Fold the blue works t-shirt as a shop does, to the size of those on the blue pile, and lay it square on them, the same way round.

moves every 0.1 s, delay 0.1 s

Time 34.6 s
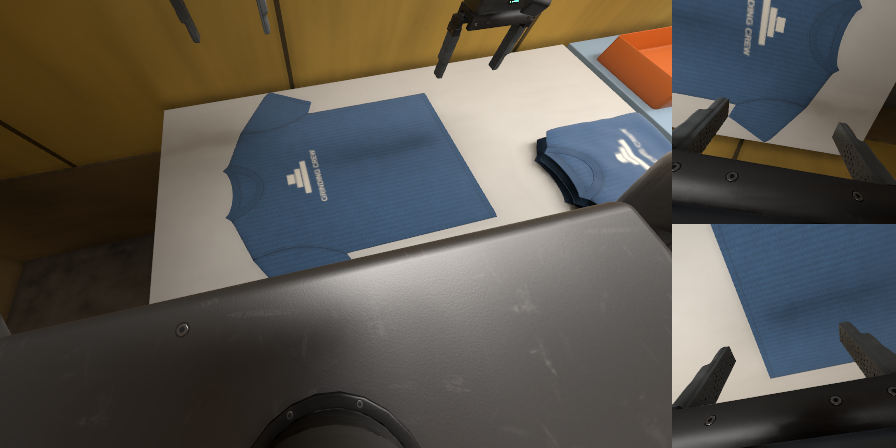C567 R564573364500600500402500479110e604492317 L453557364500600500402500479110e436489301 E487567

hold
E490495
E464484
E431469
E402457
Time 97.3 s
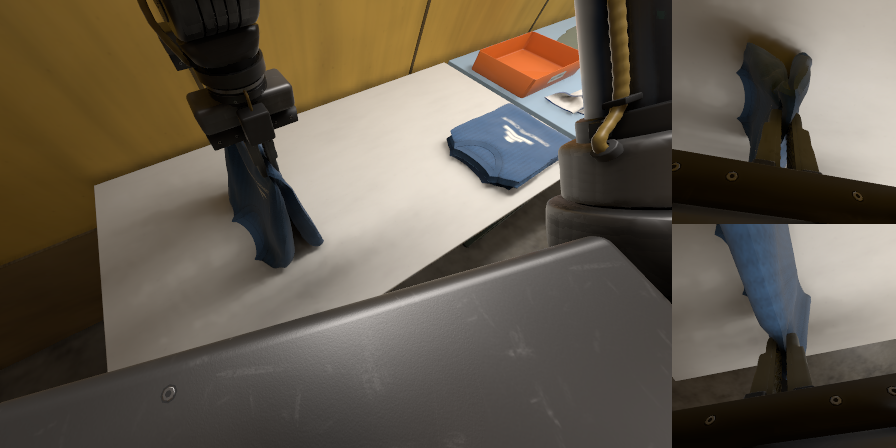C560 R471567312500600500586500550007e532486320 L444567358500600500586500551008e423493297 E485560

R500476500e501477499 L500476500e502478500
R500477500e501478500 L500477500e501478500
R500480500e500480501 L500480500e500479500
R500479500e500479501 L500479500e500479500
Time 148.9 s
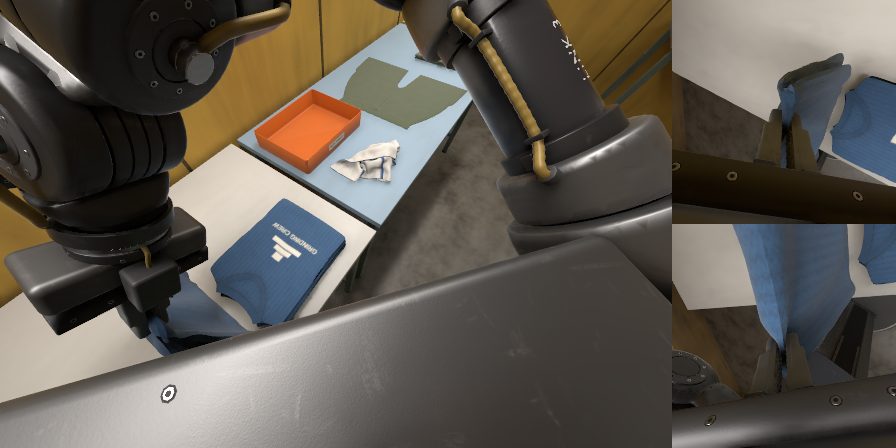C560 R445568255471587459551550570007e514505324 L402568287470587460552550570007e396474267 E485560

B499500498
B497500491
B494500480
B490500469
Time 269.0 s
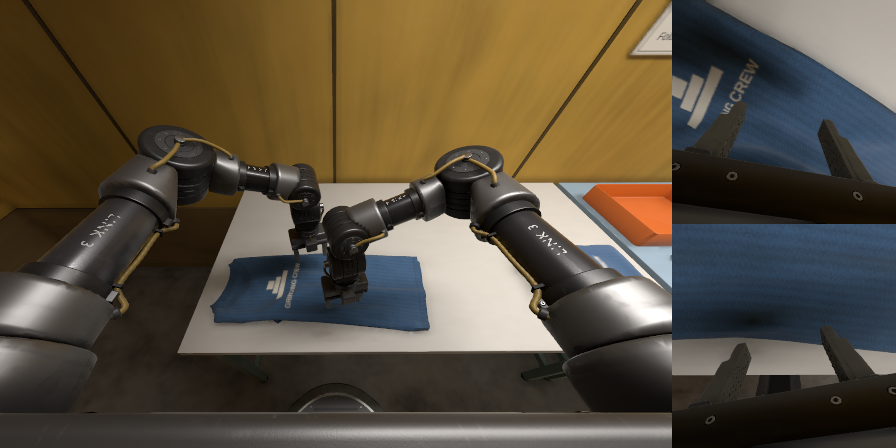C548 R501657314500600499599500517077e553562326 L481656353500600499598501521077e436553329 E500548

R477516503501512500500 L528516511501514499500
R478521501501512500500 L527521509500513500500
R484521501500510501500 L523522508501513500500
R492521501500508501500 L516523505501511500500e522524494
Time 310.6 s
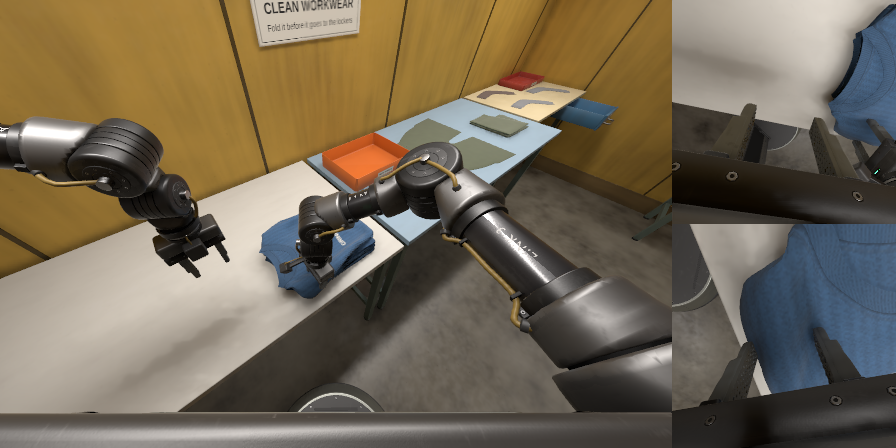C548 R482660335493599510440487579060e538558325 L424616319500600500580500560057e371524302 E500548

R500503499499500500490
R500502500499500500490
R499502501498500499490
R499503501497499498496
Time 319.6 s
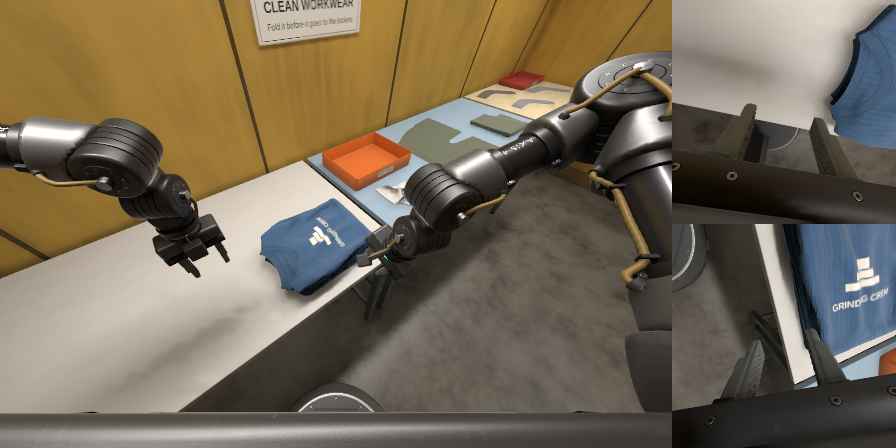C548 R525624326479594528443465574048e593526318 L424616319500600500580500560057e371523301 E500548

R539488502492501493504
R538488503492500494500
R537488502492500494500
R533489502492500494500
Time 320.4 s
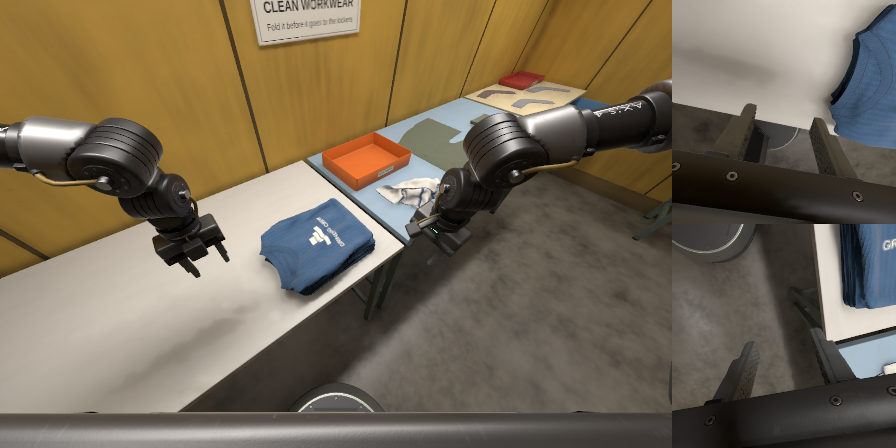C548 R552615327494599508440489579055e609518307 L424616319500600500580500560057e371523301 E500548

R503499500
hold
hold
hold
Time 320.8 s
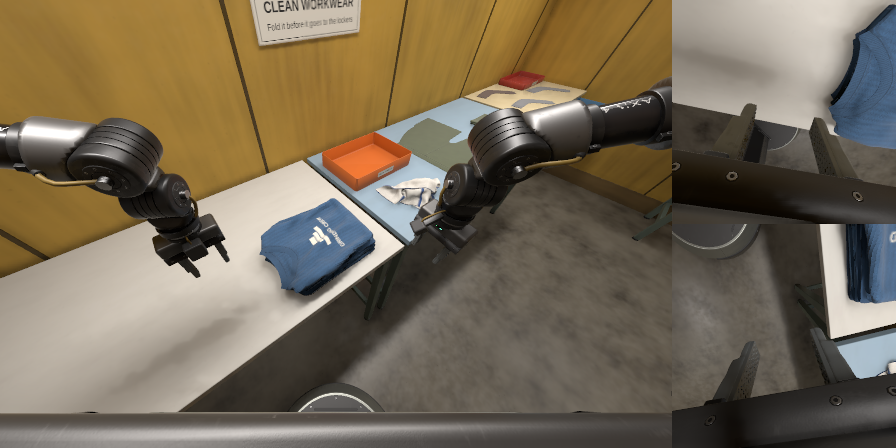C548 R553614327494600508440491579055e610517307 L424616319500600500580500560057e371523301 E500548

hold
hold
hold
hold
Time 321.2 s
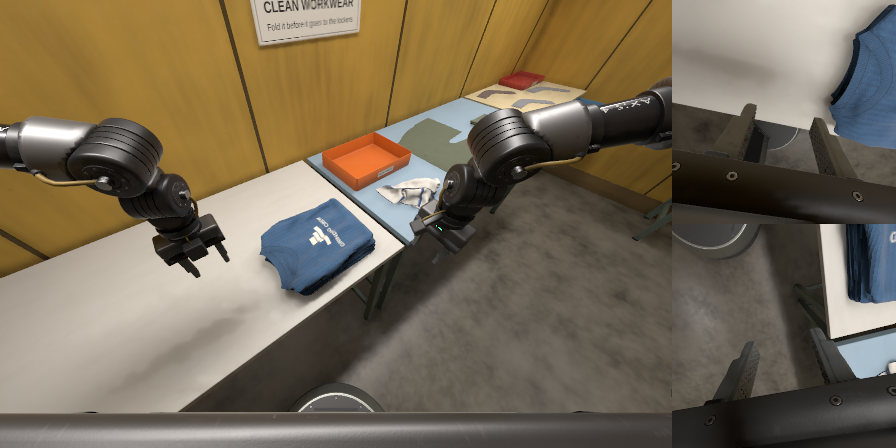C548 R553614327494600508440491579055e610518307 L424616319500600500580500560057e371523301 E500548

hold
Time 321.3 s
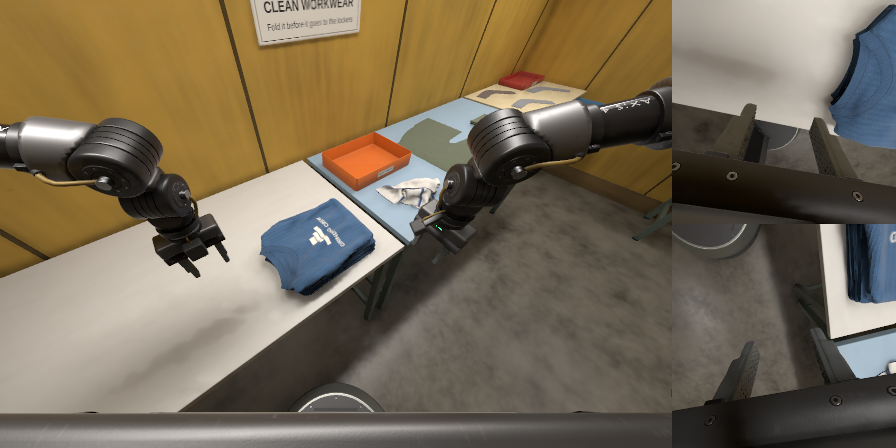C548 R553614327494600508440491579055e610518307 L424616319500600500580500560057e371523301 E500548

hold
hold
hold
hold
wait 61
done
